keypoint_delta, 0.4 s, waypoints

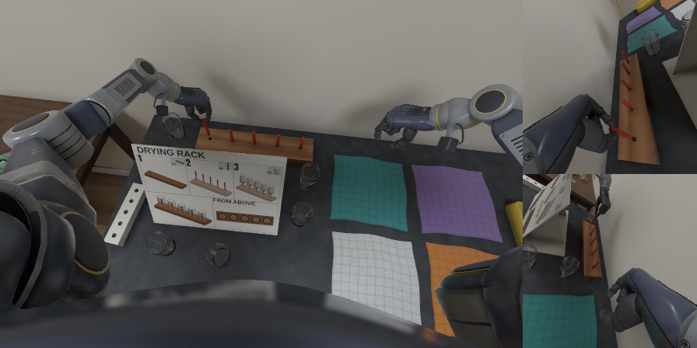R 345 548 365, 1 100 0, -76 0 65, 14, tips 15 26 124, 15 68 126, 6 44 74, -10 40 66, -21 39 59. L -200 654 525, 4 100 -1, -95 3 -31, 1, tips 15 -34 125, 16 -57 126, 7 -43 69, -10 -41 61, -21 -40 55. Base. Head 6 64. Camera 800, 0 90 43, 100 0 0

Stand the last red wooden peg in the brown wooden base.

Rt500500500i500500500m500500500r500500500l499500500 L498521500509500504500499501t500496499i500505499m500500500r500501501l500500500 B500500500 E500500
